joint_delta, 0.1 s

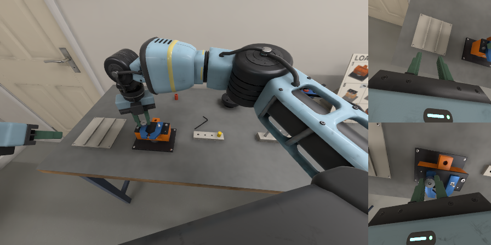R joints 127 -1 -98 66 -77 86 63, 542 55 104, 0 1 -100, 7 -100 -1, 24. L joints 144 76 -109 129 -104 64 42, 498 313 160, 57 -15 -81, -26 -97 -1, 38. Torso joints 402. Base. Head -14 47. Camera 193 -19 446, 66 -16 -73, -24 -97 0

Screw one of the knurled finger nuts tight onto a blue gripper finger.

R507500488502514491767476 L500500500500500500499500 B500500500 E500500
